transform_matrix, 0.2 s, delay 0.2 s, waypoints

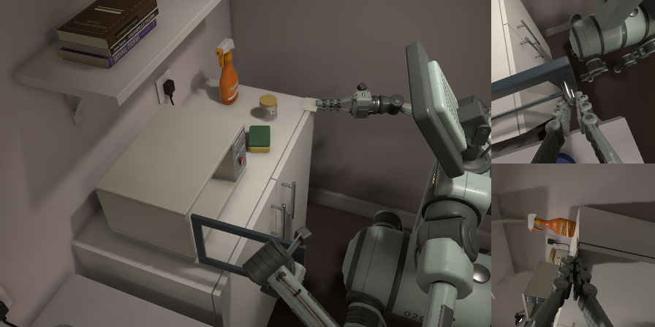R 494 -377 803, 95 32 0, -1 0 -100, 1. L 356 364 912, -6 -46 -88, -99 12 0, 9. Camera 214 882 1779, 30 -65 -70, -92 -38 -4
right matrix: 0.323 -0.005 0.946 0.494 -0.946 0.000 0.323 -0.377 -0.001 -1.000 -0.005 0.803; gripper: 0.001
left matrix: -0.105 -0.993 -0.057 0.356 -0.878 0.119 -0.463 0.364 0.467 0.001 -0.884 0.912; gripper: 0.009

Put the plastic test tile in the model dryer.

right matrix: 0.460 -0.156 0.874 0.490 -0.888 -0.068 0.455 -0.335 -0.012 -0.985 -0.169 0.848; gripper: 0.000
left matrix: -0.104 -0.993 -0.058 0.355 -0.877 0.119 -0.466 0.364 0.469 0.002 -0.883 0.912; gripper: 0.000
